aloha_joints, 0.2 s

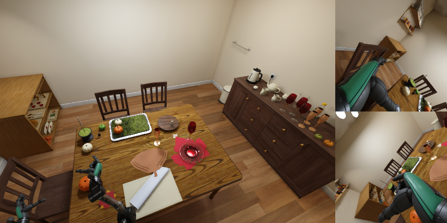R joints 44 24 -1 135 21 -94 110, 510 -205 548, 76 64 -15, 62 -77 -17, 72, tips 15 -12 123, 15 105 124, 6 44 75, -10 40 66, -21 39 60. L joints 11 14 -13 129 -10 -60 111, 555 155 331, 79 -58 -21, -57 -81 12, 96, tips 15 36 106, 21 -130 107, 4 -130 108, -13 -131 104, -30 -123 86. Torso joints 295. Base. Camera -89 -416 1414, 65 -34 -68, -42 -90 5
[0.190, 0.241, -0.219, 2.254, -0.170, -1.052, 1.936, 1.00, 0.015, 0.036, 0.106, 0.021, -0.130, 0.107, 0.004, -0.130, 0.108, -0.013, -0.131, 0.104, -0.030, -0.123, 0.086, 0.772, 0.415, -0.018, 2.361, 0.361, -1.640, 1.915, 0.75, 0.015, -0.012, 0.123, 0.015, 0.105, 0.124, 0.006, 0.044, 0.075, -0.010, 0.040, 0.066, -0.021, 0.039, 0.060, 0.295, 0.000, 0.000, 0.000]

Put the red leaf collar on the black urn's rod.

[0.226, 0.254, -0.256, 2.210, -0.146, -1.048, 1.895, 1.00, 0.014, 0.036, 0.106, 0.021, -0.130, 0.107, 0.004, -0.130, 0.108, -0.013, -0.131, 0.104, -0.031, -0.125, 0.083, 0.679, 0.434, 0.002, 2.359, 0.373, -1.585, 1.862, 0.75, 0.015, -0.012, 0.123, 0.016, 0.106, 0.124, 0.006, 0.044, 0.075, -0.011, 0.041, 0.067, -0.020, 0.039, 0.060, 0.295, 0.000, 0.000, 0.000]
